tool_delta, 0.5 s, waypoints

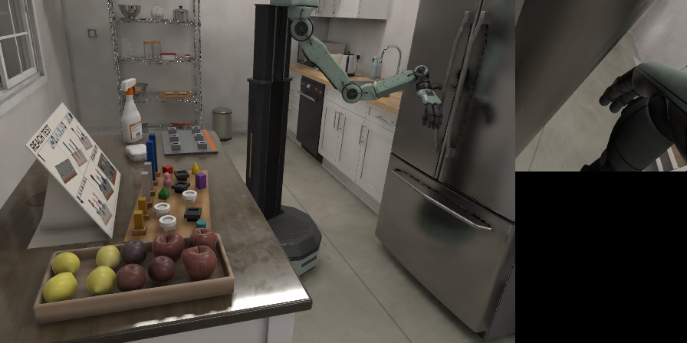R 846 445 1737, 1 99 -16, 3 -16 -99, 100, tips 19 -3 149, 27 116 150, 5 116 150, -16 117 145. Base. Camera 1462, 2 39 92, 100 -4 0

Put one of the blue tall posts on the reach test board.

R499486590500500500501 B500500500
